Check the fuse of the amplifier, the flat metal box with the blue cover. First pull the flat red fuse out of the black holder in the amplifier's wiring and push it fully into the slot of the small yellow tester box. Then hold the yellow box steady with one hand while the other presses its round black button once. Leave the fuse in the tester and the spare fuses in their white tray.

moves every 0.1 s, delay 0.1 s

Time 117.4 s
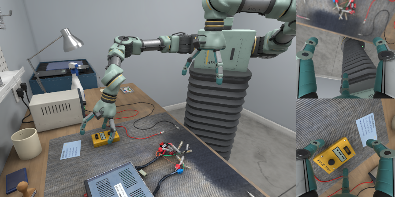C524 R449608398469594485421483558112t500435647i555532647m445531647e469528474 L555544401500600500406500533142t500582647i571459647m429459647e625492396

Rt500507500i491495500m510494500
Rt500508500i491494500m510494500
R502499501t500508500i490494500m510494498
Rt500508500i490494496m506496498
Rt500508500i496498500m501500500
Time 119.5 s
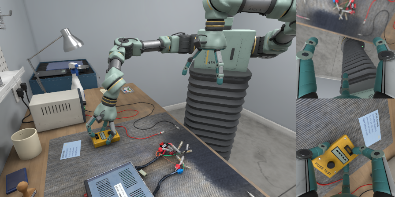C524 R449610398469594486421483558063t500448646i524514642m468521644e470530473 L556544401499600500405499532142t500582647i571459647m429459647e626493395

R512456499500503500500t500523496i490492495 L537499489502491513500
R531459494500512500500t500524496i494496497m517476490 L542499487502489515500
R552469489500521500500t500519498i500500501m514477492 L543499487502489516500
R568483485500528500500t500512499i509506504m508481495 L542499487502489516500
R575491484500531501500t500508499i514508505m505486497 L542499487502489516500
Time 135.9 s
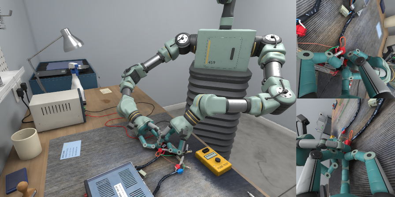C524 R513613385565535432476594526000t500487632i504503633m495503633e476574494 L513611381430571487432429481010t500501648i516490608m484491608e624567398

R499497503 Lt500498498
R499497503 Lt500497498
R499498503
R499498503 Lt500496498
R499498503 Lt500495497
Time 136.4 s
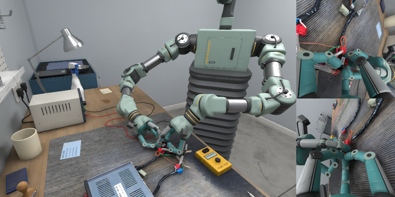C524 R513613386565535432476594526000t500487633i504503633m495503633e475573494 L513611382430571487432429481011t500503648i516490608m484491608e625567398

R499497503
R499497503 Lt500494497
R498497503 Lt500493497
Lt500493496
R498497503 Lt500492496
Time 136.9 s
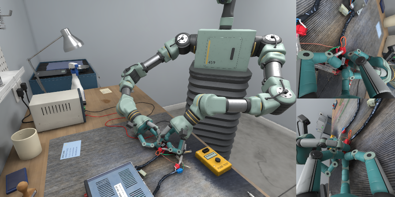C524 R512613386565535433476594526000t500487633i504503633m495503633e475573495 L513611382430571488432429481011t500503648i516490608m484491608e625567398

R498497504
Lt500492495
R498497504 Lt500491495
R498497504
Lt500490495
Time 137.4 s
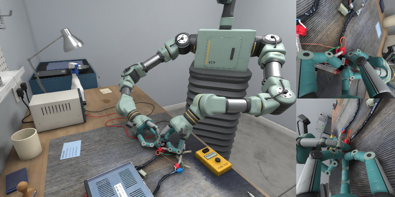C524 R512612387565535433476594526000t500487633i504503633m495503633e475573495 L513611382430570488432429481011t500502648i516490608m484491608e624567398

R497496504 Lt500490494
R497496504
R497496505 Lt500489494
Lt500489493
R497496505 Lt500488493
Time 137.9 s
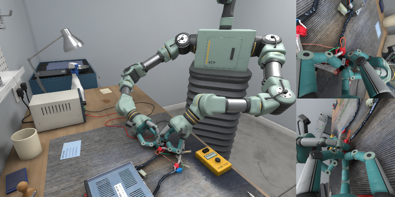C524 R512612387565535433476594526000t500487633i504503633m495503633e475573496 L513611382430570488432429481011t500502648i516490608m484491608e624567398

R497496505
R496496505 Lt500487492
hold
R496496505
R496496505 Lt500486491
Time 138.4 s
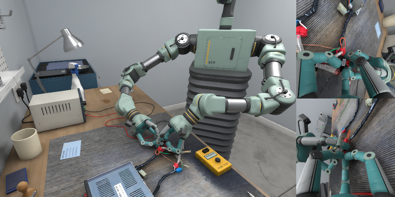C524 R511612388565535433476594526000t500487633i504503633m495503633e474572496 L512611382430570488432429482011t500502648i516490608m484491608e624567398

R496496505
Lt500486491
R498496503 Lt500486491
Rt500517486i477487476m523487476
hold
